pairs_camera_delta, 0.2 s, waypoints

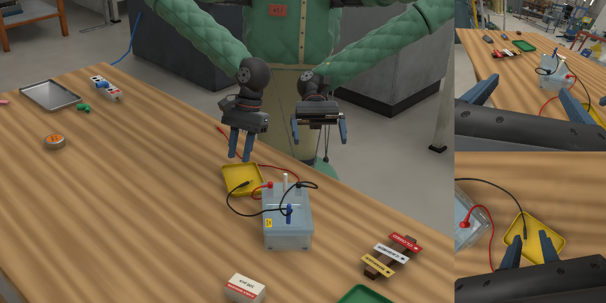R 30 10 1430, -16 96 25, -84 -27 47, 32. L 239 -33 1434, -1 73 -68, -100 1 2, 110. Camera 1640, -2 -86 -52

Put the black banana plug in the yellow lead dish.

R: position x=-10 y=-32 z=-14 rotation rx=+0.0 ry=+0.1 rz=+0.0 grip=+40 | L: position x=+0 y=+0 z=+0
